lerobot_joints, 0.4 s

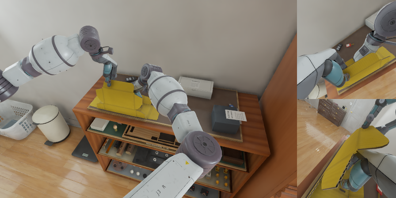R joints 105 32 -73 76 104 -70 -53, 827 -59 36, 1 1 -100, 1 100 1, 24, tips 21 27 153, 22 88 155, 9 55 93. L joints 116 28 -70 89 71 -99 56, 789 39 191, -36 0 -93, -93 0 36, 0, tips 23 -51 150, 28 -68 154, 7 -69 153. Torso joints 390. Base. Camera 193 -401 715, 69 26 -68, 31 -95 -5
{"right_j1.pos": 104.8, "right_j2.pos": 32.2, "right_j3.pos": -72.6, "right_j4.pos": 75.6, "right_j5.pos": 103.6, "right_j6.pos": -70.5, "right_j7.pos": -53.0, "right_grip.pos": 20, "right_thumb_x.pos": 21.0, "right_thumb_y.pos": 27.2, "right_thumb_z.pos": 153.1, "right_index_x.pos": 22.1, "right_index_y.pos": 87.6, "right_index_z.pos": 155.1, "right_middle_x.pos": 8.8, "right_middle_y.pos": 54.6, "right_middle_z.pos": 92.8, "left_j1.pos": 115.8, "left_j2.pos": 27.9, "left_j3.pos": -70.0, "left_j4.pos": 88.9, "left_j5.pos": 71.3, "left_j6.pos": -99.2, "left_j7.pos": 56.3, "left_grip.pos": 0, "left_thumb_x.pos": 22.6, "left_thumb_y.pos": -51.1, "left_thumb_z.pos": 150.2, "left_index_x.pos": 27.9, "left_index_y.pos": -67.9, "left_index_z.pos": 153.8, "left_middle_x.pos": 7.0, "left_middle_y.pos": -68.9, "left_middle_z.pos": 152.9, "t1.pos": 390.4, "forward.pos": 0.0, "left.pos": 0.0, "turn_left.pos": 0.0}

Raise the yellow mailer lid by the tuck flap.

{"right_j1.pos": 104.6, "right_j2.pos": 31.6, "right_j3.pos": -73.6, "right_j4.pos": 75.0, "right_j5.pos": 102.6, "right_j6.pos": -70.6, "right_j7.pos": -52.9, "right_grip.pos": 23, "right_thumb_x.pos": 22.0, "right_thumb_y.pos": 27.4, "right_thumb_z.pos": 153.2, "right_index_x.pos": 21.1, "right_index_y.pos": 94.7, "right_index_z.pos": 155.1, "right_middle_x.pos": 8.0, "right_middle_y.pos": 54.8, "right_middle_z.pos": 92.5, "left_j1.pos": 115.1, "left_j2.pos": 30.9, "left_j3.pos": -69.5, "left_j4.pos": 97.6, "left_j5.pos": 68.5, "left_j6.pos": -99.1, "left_j7.pos": 61.4, "left_grip.pos": 0, "left_thumb_x.pos": 22.6, "left_thumb_y.pos": -50.0, "left_thumb_z.pos": 150.2, "left_index_x.pos": 27.1, "left_index_y.pos": -67.9, "left_index_z.pos": 153.9, "left_middle_x.pos": 6.9, "left_middle_y.pos": -69.9, "left_middle_z.pos": 152.9, "t1.pos": 389.8, "forward.pos": 0.0, "left.pos": 0.0, "turn_left.pos": 0.0}
